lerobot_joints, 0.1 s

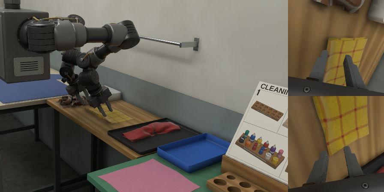R joints 93 2 -131 126 -72 -46 -53, 444 -124 62, 50 0 -87, 87 -1 50, 31. L joints 92 0 -128 124 -75 -44 127, 445 100 62, 50 -1 -87, 86 -1 50, 31. Torso joints 746. Base. Camera -415 -1451 598, 61 74 -27, 78 -62 5
{"right_j1.pos": 93.1, "right_j2.pos": 2.1, "right_j3.pos": -130.7, "right_j4.pos": 126.2, "right_j5.pos": -72.3, "right_j6.pos": -45.8, "right_j7.pos": -52.9, "right_grip.pos": 28, "left_j1.pos": 91.9, "left_j2.pos": -0.2, "left_j3.pos": -127.7, "left_j4.pos": 123.7, "left_j5.pos": -74.8, "left_j6.pos": -44.0, "left_j7.pos": 127.1, "left_grip.pos": 28, "t1.pos": 745.8, "forward.pos": 0.0, "left.pos": 0.0, "turn_left.pos": 0.0}

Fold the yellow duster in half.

{"right_j1.pos": 93.4, "right_j2.pos": 2.5, "right_j3.pos": -130.0, "right_j4.pos": 126.2, "right_j5.pos": -72.2, "right_j6.pos": -44.8, "right_j7.pos": -50.3, "right_grip.pos": 33, "left_j1.pos": 92.5, "left_j2.pos": 2.1, "left_j3.pos": -126.0, "left_j4.pos": 122.1, "left_j5.pos": -71.8, "left_j6.pos": -41.6, "left_j7.pos": 117.3, "left_grip.pos": 33, "t1.pos": 745.9, "forward.pos": 0.0, "left.pos": 0.0, "turn_left.pos": 0.0}
